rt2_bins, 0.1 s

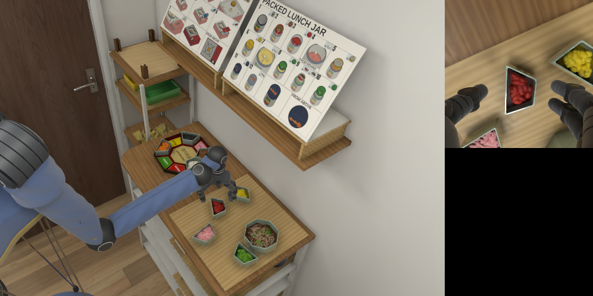R 665 -496 88, 4 -1 -100, 61 -79 3, 96, tips 0 -60 177, 15 58 178, -15 59 178. Base. Camera -257 -966 1369, 65 32 -69, 48 -88 4

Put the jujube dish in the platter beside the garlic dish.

0 128 126 127 128 128 128 95 128 128 128 128 128 128 128 128 128 128 128 128
